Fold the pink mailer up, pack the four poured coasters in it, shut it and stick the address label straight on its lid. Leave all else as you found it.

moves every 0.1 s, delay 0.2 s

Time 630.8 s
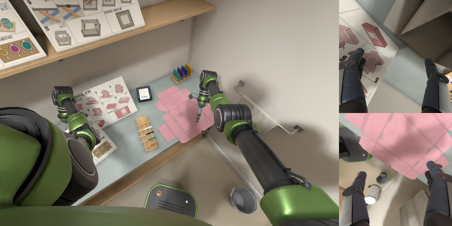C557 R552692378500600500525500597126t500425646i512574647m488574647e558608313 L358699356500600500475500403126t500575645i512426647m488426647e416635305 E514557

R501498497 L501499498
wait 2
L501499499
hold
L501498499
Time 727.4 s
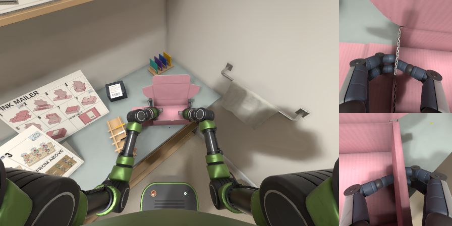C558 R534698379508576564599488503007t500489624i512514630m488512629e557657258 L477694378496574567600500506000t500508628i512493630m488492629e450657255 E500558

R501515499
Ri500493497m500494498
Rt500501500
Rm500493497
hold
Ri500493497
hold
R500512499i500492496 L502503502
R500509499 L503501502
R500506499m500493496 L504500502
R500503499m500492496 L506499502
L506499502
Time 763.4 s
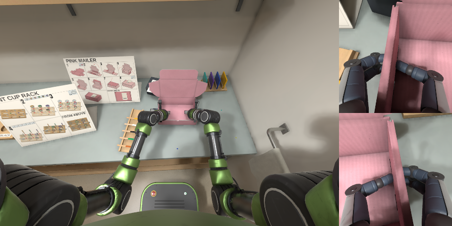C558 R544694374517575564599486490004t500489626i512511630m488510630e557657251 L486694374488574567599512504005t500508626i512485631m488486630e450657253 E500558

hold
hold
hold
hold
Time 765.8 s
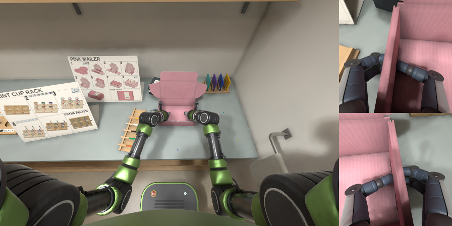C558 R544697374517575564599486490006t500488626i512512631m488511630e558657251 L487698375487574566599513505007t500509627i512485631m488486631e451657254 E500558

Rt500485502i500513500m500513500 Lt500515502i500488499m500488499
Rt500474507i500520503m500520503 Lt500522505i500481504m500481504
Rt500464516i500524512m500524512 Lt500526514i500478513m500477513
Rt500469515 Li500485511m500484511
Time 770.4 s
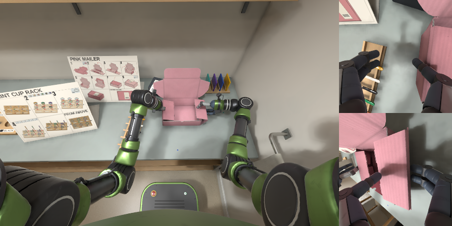C558 R552683371435572524574567500058t500462636i512537637m488538637e570651277 L476681370478590537597523500070t500546642i512459643m488459643e453654269 E500558

Lt500499500
Rm500498500
R498500499 Lt500499500
Lt500499500
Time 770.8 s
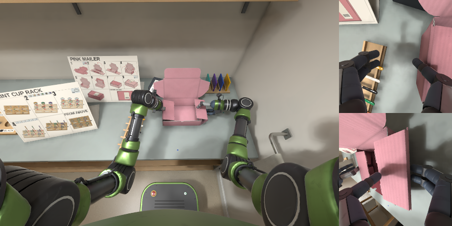C558 R552683371435572524574567500058t500462636i512537637m488538637e570651277 L476681370478590537597524500069t500545642i512459643m488459643e453654269 E500558

hold
Lt500499499
Lt500499499
Rm500498500
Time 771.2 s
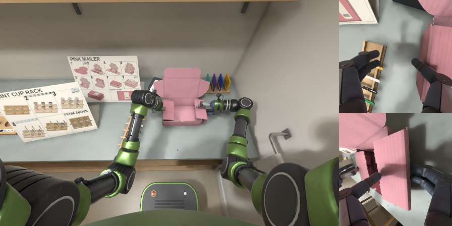C558 R552684371435572524574567500058t500462636i512537637m488537637e570651277 L476681370478590537597524500067t500543642i512459643m488459643e453654269 E500558

hold
hold
hold
L498488499t500497499i500502500m500502500
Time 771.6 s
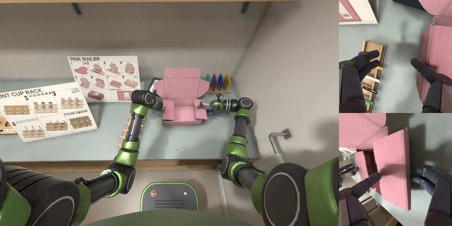C558 R552684371435572524574567500058t500462636i512537637m488537637e570651277 L476682370478590537597524500066t500542641i512459643m488459643e453654269 E500558

Rm500499500 L498477499500500499500t500488498i500510499m500510499
L499473499499500493500t500477494i500518497m500518497
L501478499499500485500t500472490i500523494m500523494
L502488499498499477500t500481492i500516495m500516495
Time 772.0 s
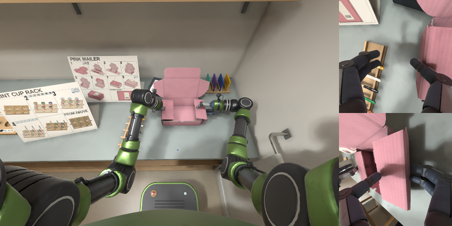C558 R552684371435572524574567500058t500462636i512537637m488536637e570651277 L476678370478590537597523500055t500535640i512463642m488463642e453653270 E500558

Rm500501500 L504498499497499472500t500493492i500508492m500508492
L505505499497499470500t500519497i500488493m500488493
Rt500500501 L505508500497500469500t500525505i500481501m500481501
L505510500497500469500
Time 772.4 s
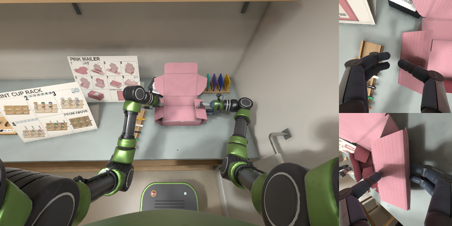C558 R552684371435572524574567500058t500462636i512537637m488537637e570651277 L478674370499594535600500501014t500514630i512482635m488482635e450654270 E500558

L506512500497501469500
Rt500501500 L506514499496501469500
L506516499496502468500
L506516500495502468500
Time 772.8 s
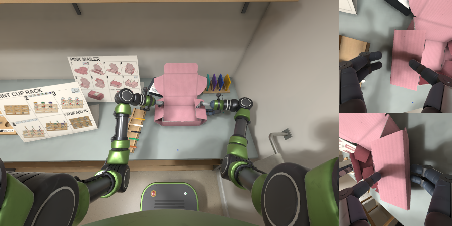C558 R552683371435572524574567500059t500461637i512537637m488537637e570651277 L481678370530590532595468501056t500537636i512464637m488464637e447654268 E500558

L505515500496502470500
L503511500497502478500
hold
L501502499
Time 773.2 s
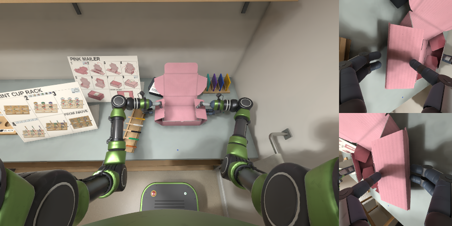C558 R552683371435572524574567500058t500462636i512537637m488537637e570651277 L483683370559577526579439501058t500538636i512463637m488463637e445654270 E500558

hold
hold
hold
R505500500500499500500 L500490499502499509500t500491493i500508493m500508493
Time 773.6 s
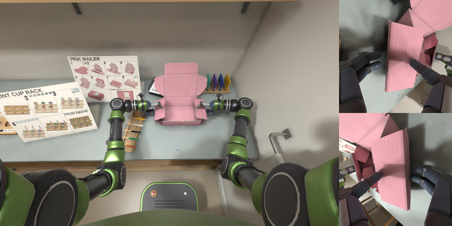C558 R552683371435572524574567500058t500462636i512537637m488537637e570651277 L484683370565572525574433501058t500538636i512463637m488463637e445654270 E500558

R510500502 L501479500504498518500t500488493i500512493m500512493
R511502502 L506472501506496525500t500489494i500511494
R508504501 L513471501507496528500t500502500i500497500m500497500
R504506500t500501499 L520474501508495528500t500493497i500505498m500505498
